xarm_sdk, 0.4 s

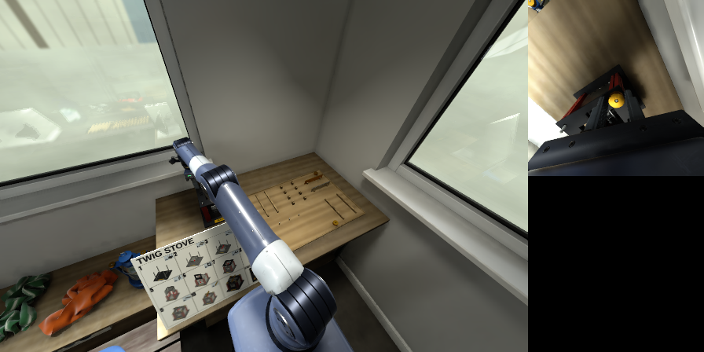R 731 157 164, 0 0 -100, 96 -29 0, 33. Base. Camera 17 119 813, 66 -31 -69, -43 -90 0
arm.set_servo_cartesian([731.1, 157.1, 164.5, 179.9, -0.2, 73.1])
arm.set_gripper_position(257)
base.move(0.0, 0.0, 0.0)

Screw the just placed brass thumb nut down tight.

arm.set_servo_cartesian([731.2, 157.5, 163.1, 180.0, -0.2, 124.3])
base.move(0.1, 0.1, 0.0)
